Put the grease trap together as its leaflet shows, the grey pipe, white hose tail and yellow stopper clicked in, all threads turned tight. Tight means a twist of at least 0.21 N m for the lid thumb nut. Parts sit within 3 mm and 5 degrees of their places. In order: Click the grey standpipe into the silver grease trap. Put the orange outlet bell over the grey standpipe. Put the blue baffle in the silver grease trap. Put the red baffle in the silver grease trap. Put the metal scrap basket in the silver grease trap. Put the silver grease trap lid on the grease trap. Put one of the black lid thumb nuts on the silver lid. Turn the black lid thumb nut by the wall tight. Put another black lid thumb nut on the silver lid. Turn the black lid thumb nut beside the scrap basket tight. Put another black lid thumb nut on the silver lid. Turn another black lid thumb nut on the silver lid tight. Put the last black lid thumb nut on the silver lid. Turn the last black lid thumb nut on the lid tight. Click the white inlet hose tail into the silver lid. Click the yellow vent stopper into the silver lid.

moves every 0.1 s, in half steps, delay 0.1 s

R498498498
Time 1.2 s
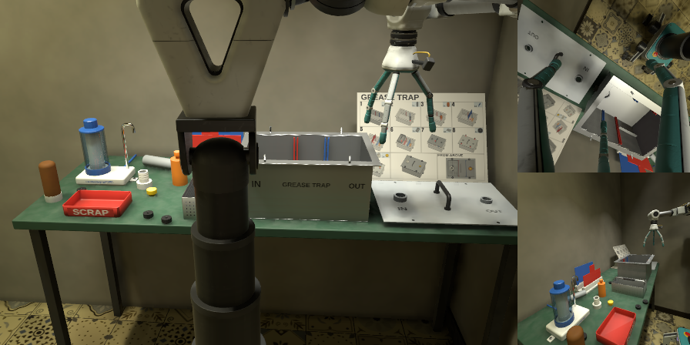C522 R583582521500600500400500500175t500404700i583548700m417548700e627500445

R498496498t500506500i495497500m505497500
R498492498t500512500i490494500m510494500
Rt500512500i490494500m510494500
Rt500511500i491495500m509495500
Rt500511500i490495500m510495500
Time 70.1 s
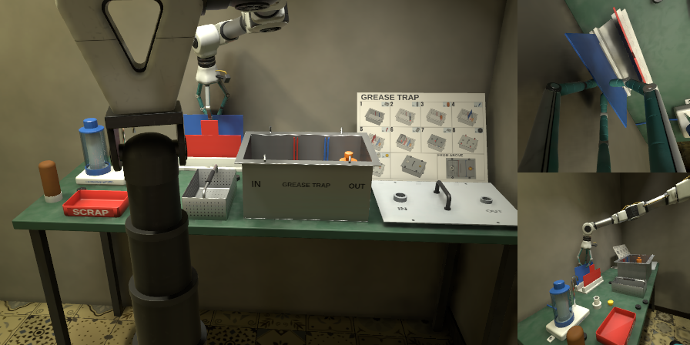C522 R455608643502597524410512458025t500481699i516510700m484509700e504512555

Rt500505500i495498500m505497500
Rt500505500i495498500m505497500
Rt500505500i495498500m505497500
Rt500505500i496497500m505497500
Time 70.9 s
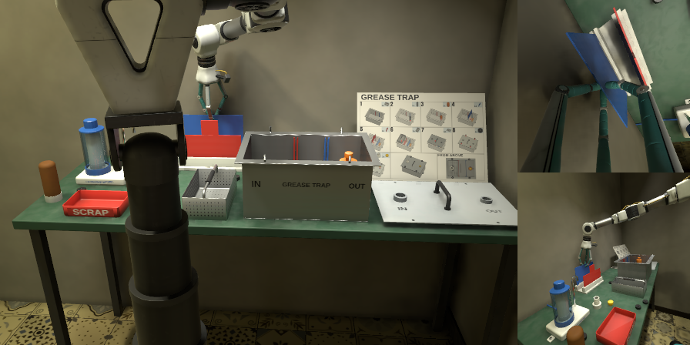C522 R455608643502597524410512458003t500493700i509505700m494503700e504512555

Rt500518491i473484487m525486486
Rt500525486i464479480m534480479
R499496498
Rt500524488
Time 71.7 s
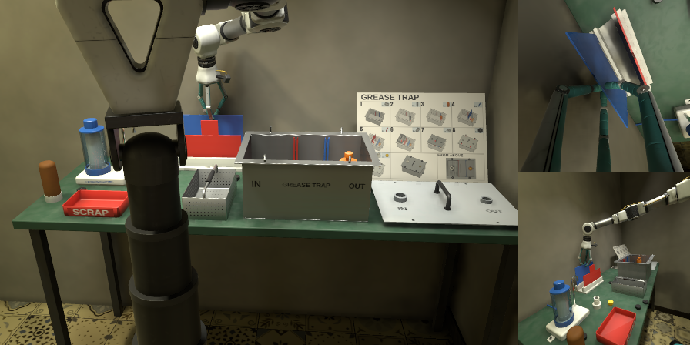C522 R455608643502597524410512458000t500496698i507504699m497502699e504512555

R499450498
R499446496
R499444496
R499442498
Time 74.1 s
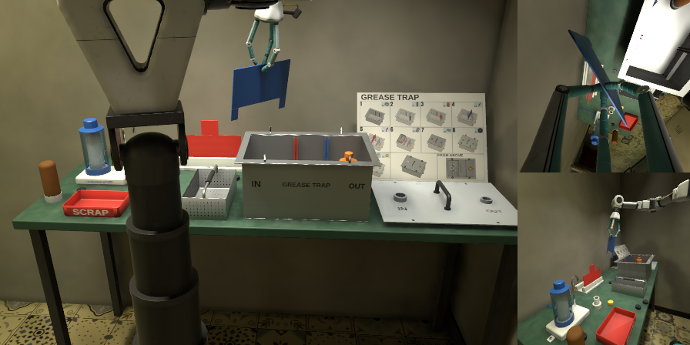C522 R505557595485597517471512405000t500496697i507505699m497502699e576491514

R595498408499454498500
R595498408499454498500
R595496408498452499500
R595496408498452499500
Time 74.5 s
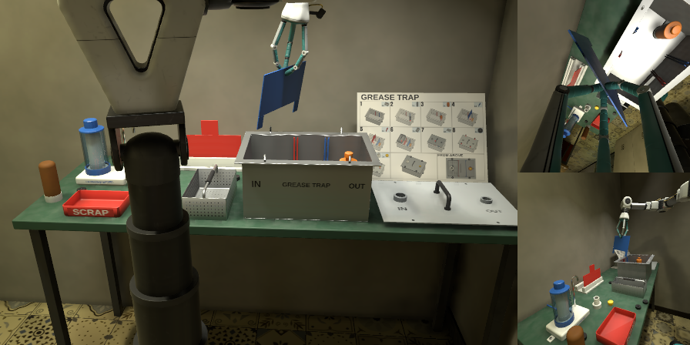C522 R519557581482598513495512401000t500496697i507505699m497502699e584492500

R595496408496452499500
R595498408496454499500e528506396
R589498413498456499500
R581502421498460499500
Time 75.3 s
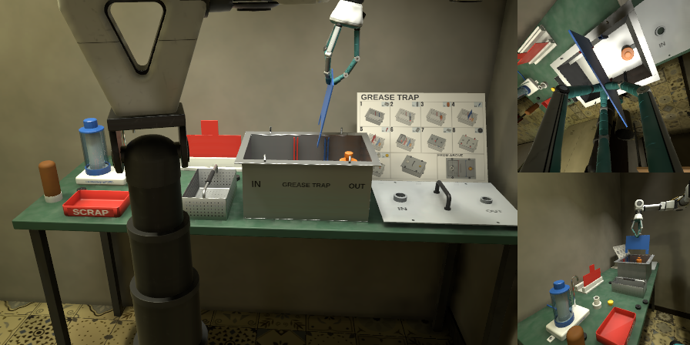C522 R547559554479598502541510409000t500496697i507505699m497502699e592492469

hold
R499496498500500500500
hold
hold
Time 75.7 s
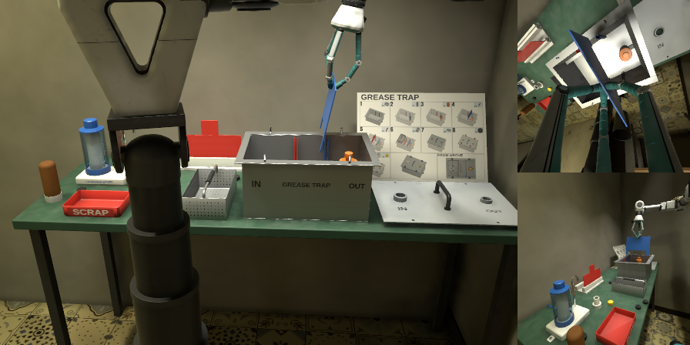C522 R548561553480598501542510410000t500496697i507505699m497502699e592492468

R495498496502498494500
R493502496501498488500
R489504495502496480500
R487504496501496475500
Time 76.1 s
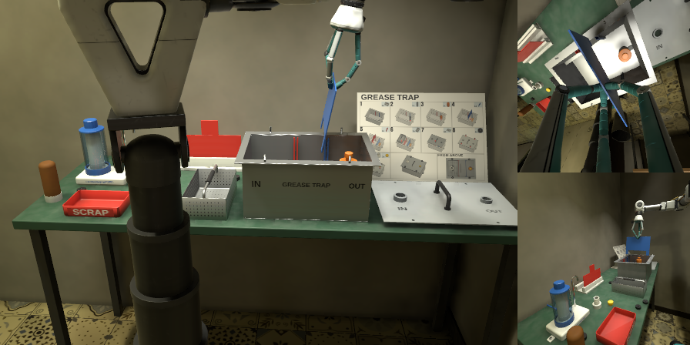C522 R548561553482598502543509410000t500496697i507505699m497502699e592492468

R487504496501496475500
R489504495500498479500
hold
R497498497500500494500
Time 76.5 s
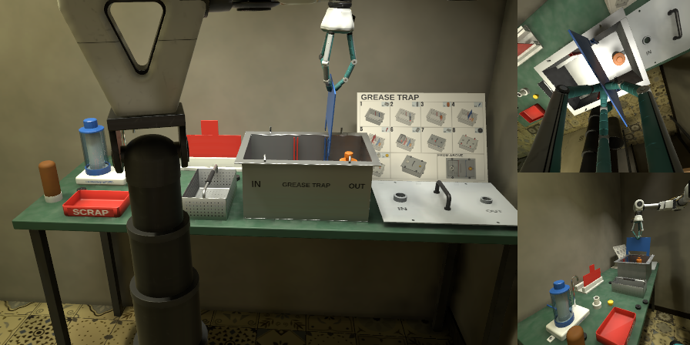C522 R547563553496600501546503411000t500496697i507505699m497502699e591492473

hold
hold
R497500495501500498500
R497504495499500498500
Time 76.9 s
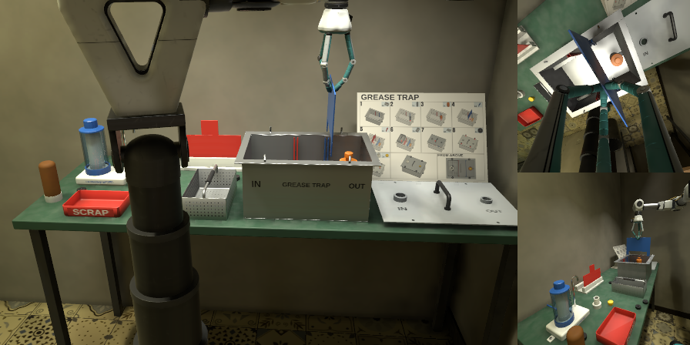C522 R547563553499600501546502411000t500496697i507505699m497502699e591492474

R497508495
R497508497
R497508497
R497508497
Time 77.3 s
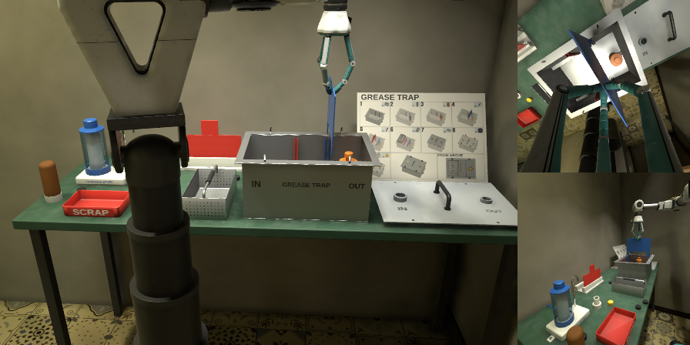C522 R547565553500600500546501411000t500496697i507505699m497502699e591492475

R497506495
R498504493
R498502491
R498500491
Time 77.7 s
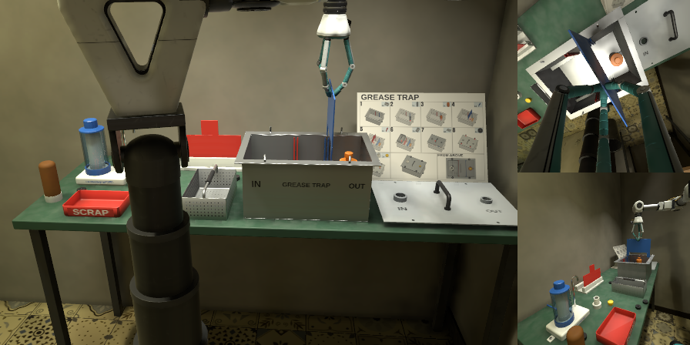C522 R547566552500600500546500411000t500496697i507505699m497502699e591492475

R498500493
R497502495
R498508499498500499500
R499512504496500499500
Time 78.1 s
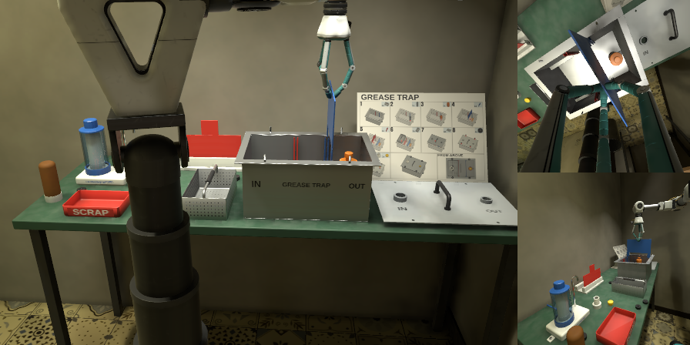C522 R547567552500600500546501411000t500496697i507505699m497502699e591492474

R498514508496500501500
R497516510496500501500
R498516508496500501500
R499514504
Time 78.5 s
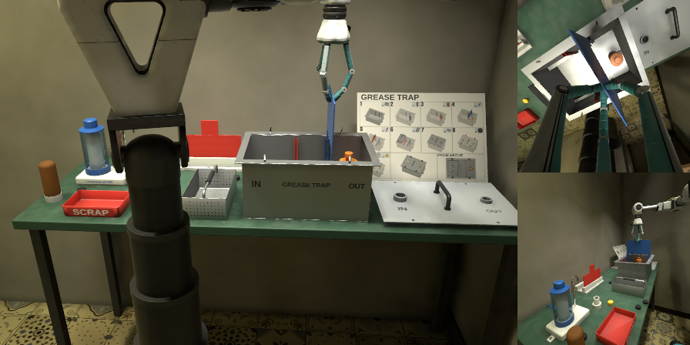C522 R547570553499600498546498411000t500496697i507505699m497502699e591492477

R499508502
R498502499
hold
hold
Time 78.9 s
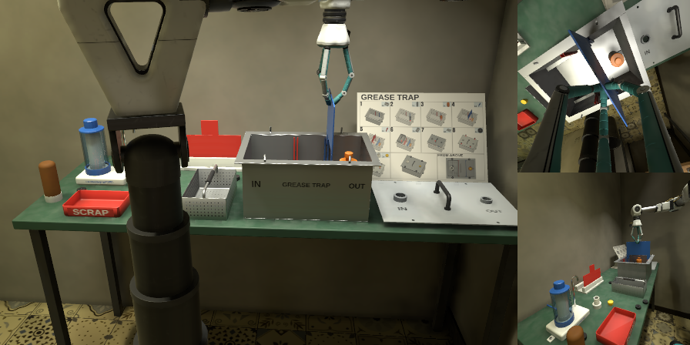C522 R547572554499600496546497411000t500496697i507505699m497502699e590492478

R497512497
R497528497
R499544498498500499500
R499552498
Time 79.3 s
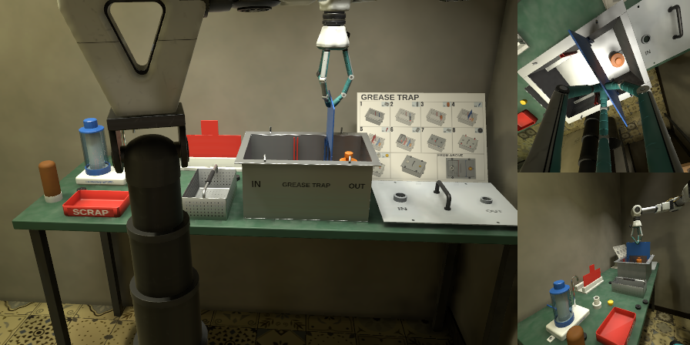C522 R547576554499600496546497411000t500496697i507505699m497502699e590493479

R499564498
R499572498
R499580496
R499584498
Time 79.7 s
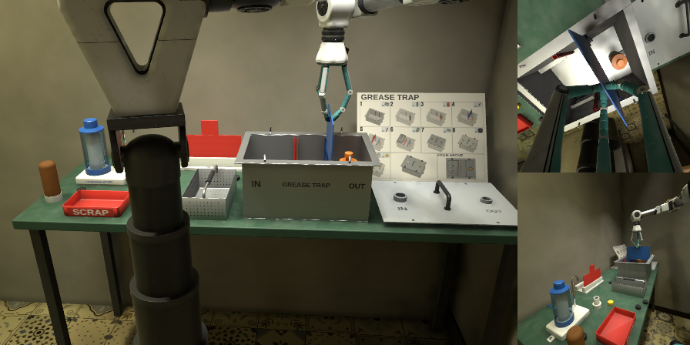C522 R547586554500600495546496411000t500496697i507505699m497502699e590493481

R497586497
R499584498
R499570498
R499556498
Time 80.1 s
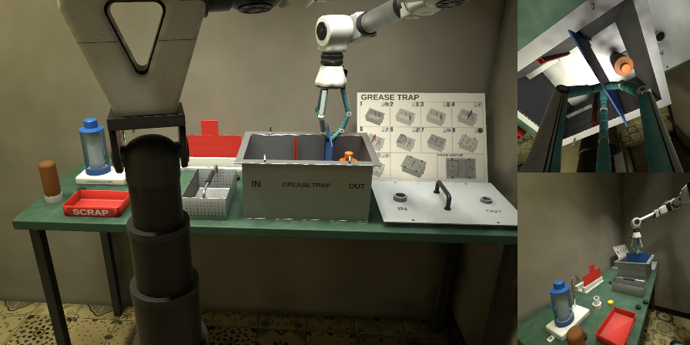C522 R547601554500600495546496411000t500497697i507505699m497502699e589495485

R499540498
R497528497
R497516495
hold
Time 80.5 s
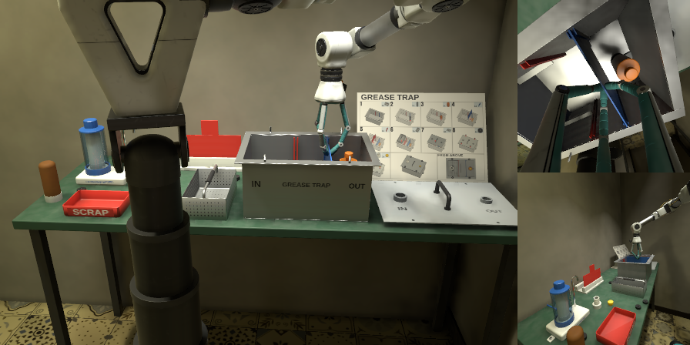C522 R547610554499600495546496411000t500497697i507505699m496502699e588497489

R499498498
hold
hold
R499500498t500512495i482489492m517490492
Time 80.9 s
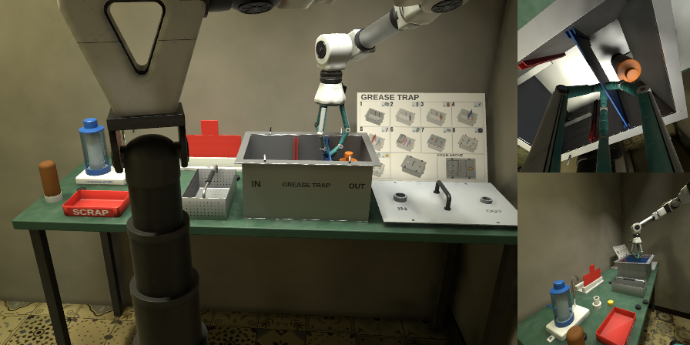C522 R547611554500600496546496411000t500496697i507504699m496502699e588497489

Rt500499500i500499500m501500500
Ri501500500m499500500
Rt500499500i501501500m499501500
Rt500499500i501501500m499501500
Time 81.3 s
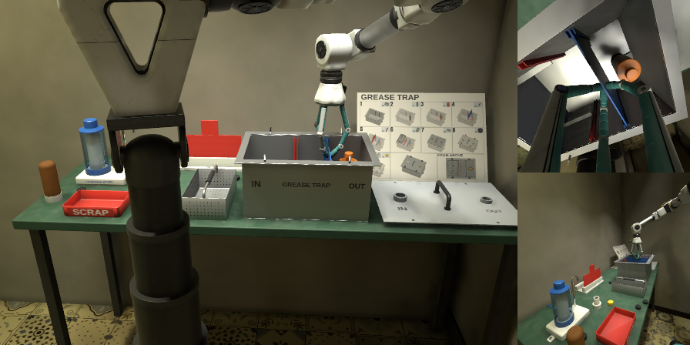C522 R547611554500600496546496411002t500494698i509505700m495503700e588497489

Rt500498500i501501500m499501500
Rt500492501i506503500m492505500
Rt500490501i505502500m491505500
Rt500494501i503501500m494504500
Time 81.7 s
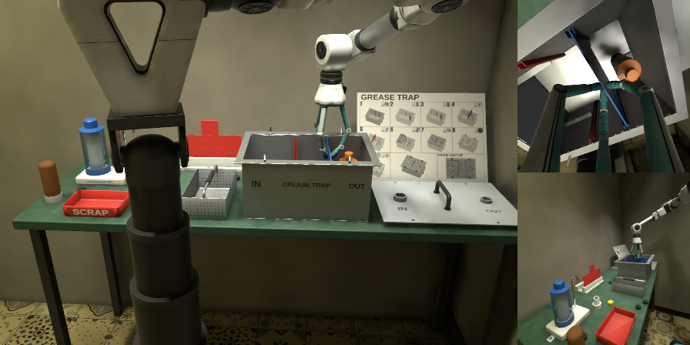C522 R547611554500600496546496411009t500490698i511507700m492505700e588497489

Rm498501500
R497490497
R497476497
R499454498t500499500
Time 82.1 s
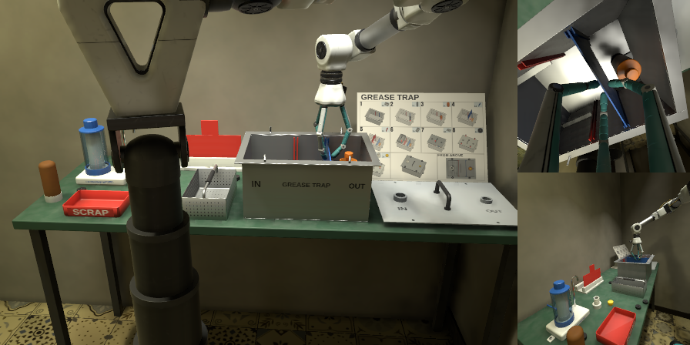C522 R547611554499600496546496411020t500484699i514508700m486508700e588497489

R499426498
R493404502t500496501i502501500m498501500
R475396514500504500500t500497500
R452406530500508500500t500498500i502501500m498501500
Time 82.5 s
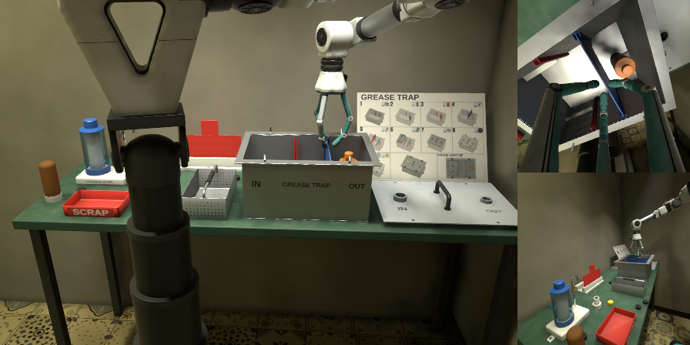C522 R547600554500600496546497411021t500483699i515508700m485508700e589495485

R426438549501512498500
R407470565501514498500
R396490574501516498500e459522607
R393496577500518500500e447520612
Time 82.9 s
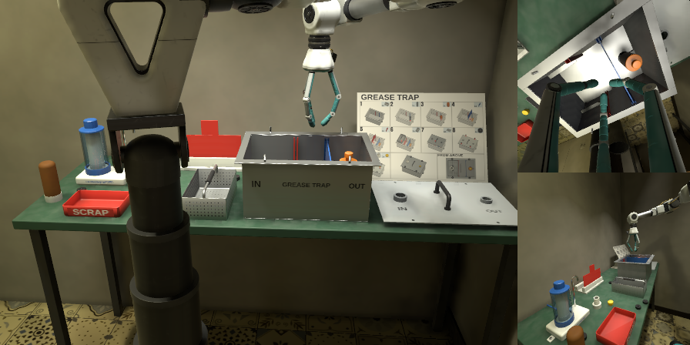C522 R537588561500600497540497409025t500481699i517509700m483510700e586496493

R393496576502518499500e443516606
R391496575502518499500e437514603
R392498573502518499500
R391498575502518501500
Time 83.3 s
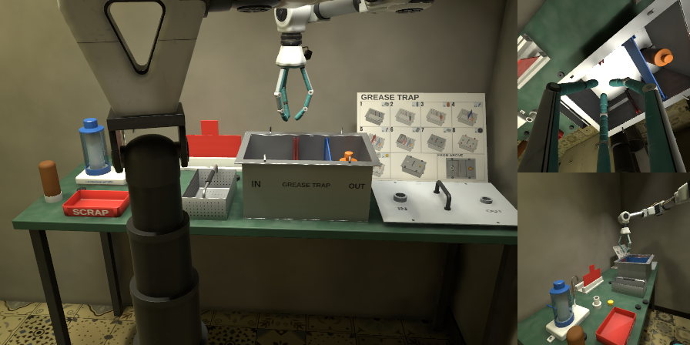C522 R519588575500600497530497405025t500481699i517509700m483510700e577499512

R393496576502518501500
R393498576504518501500
R394496574504518499500
R392498573504518499500
